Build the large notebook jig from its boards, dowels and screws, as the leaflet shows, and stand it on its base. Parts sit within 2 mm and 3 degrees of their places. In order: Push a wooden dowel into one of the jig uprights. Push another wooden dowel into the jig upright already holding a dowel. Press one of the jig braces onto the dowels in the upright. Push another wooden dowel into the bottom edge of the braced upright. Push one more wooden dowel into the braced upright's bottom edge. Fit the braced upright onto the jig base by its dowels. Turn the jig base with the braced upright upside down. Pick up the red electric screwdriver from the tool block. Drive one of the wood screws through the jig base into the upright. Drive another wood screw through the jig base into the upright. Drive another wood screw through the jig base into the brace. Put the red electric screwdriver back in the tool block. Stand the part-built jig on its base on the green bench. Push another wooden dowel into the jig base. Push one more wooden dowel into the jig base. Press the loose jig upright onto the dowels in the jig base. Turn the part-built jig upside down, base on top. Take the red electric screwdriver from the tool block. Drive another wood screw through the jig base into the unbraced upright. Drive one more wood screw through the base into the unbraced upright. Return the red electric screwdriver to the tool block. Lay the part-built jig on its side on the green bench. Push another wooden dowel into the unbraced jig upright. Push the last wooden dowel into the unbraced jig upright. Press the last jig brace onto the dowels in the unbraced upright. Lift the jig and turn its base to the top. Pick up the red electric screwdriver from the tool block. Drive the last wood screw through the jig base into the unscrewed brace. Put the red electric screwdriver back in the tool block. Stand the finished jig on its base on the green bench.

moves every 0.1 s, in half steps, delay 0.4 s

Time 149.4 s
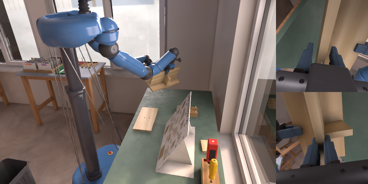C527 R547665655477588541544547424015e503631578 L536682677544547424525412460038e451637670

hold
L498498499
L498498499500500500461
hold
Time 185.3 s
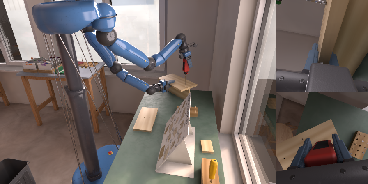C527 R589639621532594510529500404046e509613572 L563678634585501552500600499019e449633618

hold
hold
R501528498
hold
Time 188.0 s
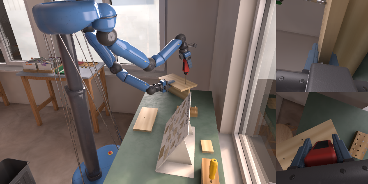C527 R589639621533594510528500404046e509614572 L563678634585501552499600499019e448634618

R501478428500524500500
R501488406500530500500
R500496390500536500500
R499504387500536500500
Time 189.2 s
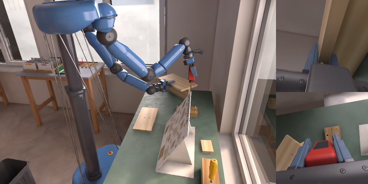C527 R590643573533594491473500404046e505626552 L563678634585501552499600499019e448633618

R498518495
R498506499
hold
hold
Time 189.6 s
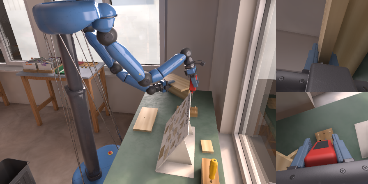C527 R590655564532594488464500407046e501630548 L563678634585501552499600499019e448633618

hold
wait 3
R500496500
hold
hold
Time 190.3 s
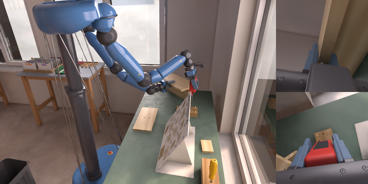C527 R590656564532594488464500407046e500630548 L563678634585501552499600499019e448633618

hold
R497502501
R497508501
R497516501500498500500
R496522503
R496524503
R497520501502498501500
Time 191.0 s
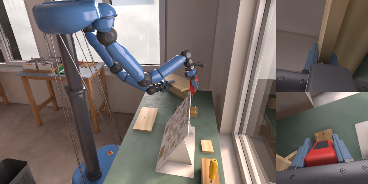C527 R590657564532594488464500407046e500630548 L563678634585501552499600499019e448633618

R498512499
R498504499
R498500499
hold
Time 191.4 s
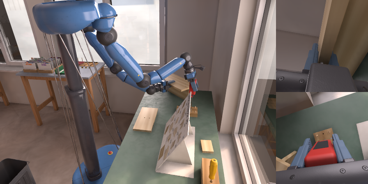C527 R590662565532594488465500406046e498632547 L563678634585501552499600499019e448633618

hold
hold
R499500502
R497506501
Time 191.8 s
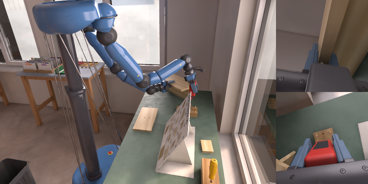C527 R590664564532594489466500406046e498632547 L563678634585501552499600499019e448633618

R498508499
R496512498499500502500
R496514498
hold
R499512497
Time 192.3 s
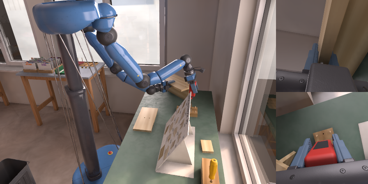C527 R590664564533594489466501406046e498632547 L563678634585501552499600499019e448633618

hold
R498510499
hold
hold
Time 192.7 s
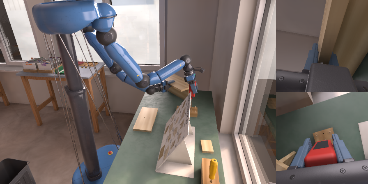C527 R590665564532594489466500406046e498632547 L563678634585501552499600499019e448633618

hold
R499512497
hold
hold
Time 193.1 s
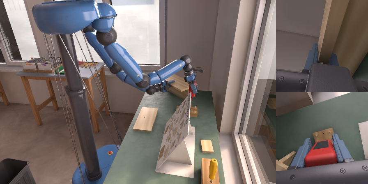C527 R590665565532594489466500406046e498632547 L563678634585501552499600499019e448633618

hold
hold
hold
R498506499
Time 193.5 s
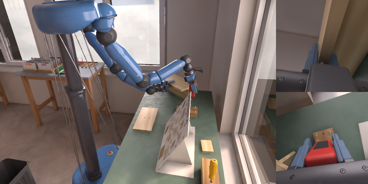C527 R590665564532594489466500406046e498632547 L563678634585501552499600499019e448633618

R499500497
R499488497
R499472497
R500458500
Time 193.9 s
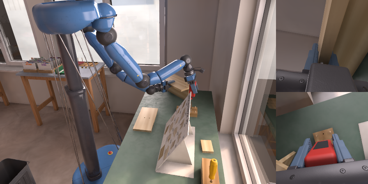C527 R590665564532594489466500406046e498632547 L563678634585501552499600499019e448633618

R499456502
R497464501
R498474499
R500484500
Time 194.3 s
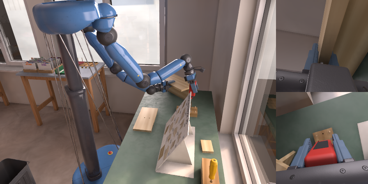C527 R590661564532594488466500406046e499631547 L563678634585501552499600499019e448633618

hold
hold
hold
hold
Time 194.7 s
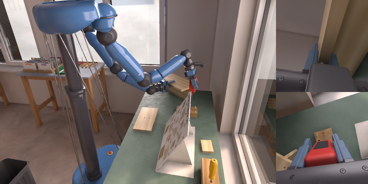C527 R590655564532594488466500406046e501630548 L563678634585501552499600499019e448633618

R502486505497498501500
R506472514496494500500
R511450526492486498500
R515434537490482497500
R516422553490480497500
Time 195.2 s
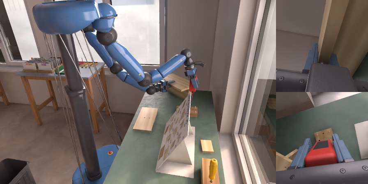C527 R590654564532594488467499406046e501629548 L563678634585501552499600499019e448633618

R511420562493478496500
R501426572497480496500
R490436580502486496500
R481448587506488496500
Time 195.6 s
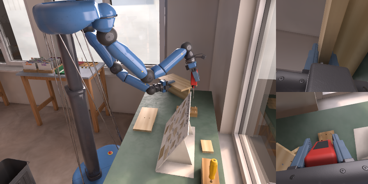C527 R593641573535593486479493403046e507624554 L563678634585501553499600499019e448633618

R472458591510490494500
R464468596512492495500
R462476597512492495500
R459484598512492495500
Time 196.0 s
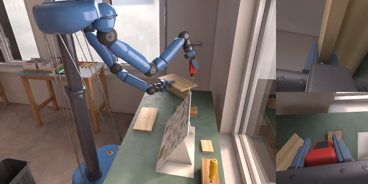C527 R592627590539592491491494401046e510617563 L563678634585501553499600499019e448633618

R459488598509488496500
R465490599501480498500
R471492600495470502500
R473494601488462505500
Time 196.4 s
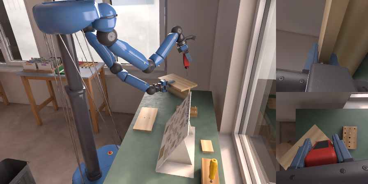C527 R584622612544590501497503400046e506616572 L563678634585501553499600499019e448633618

R474496599485458508500
R466500597487462509500
R461504594492468507500
R455510589499476506500
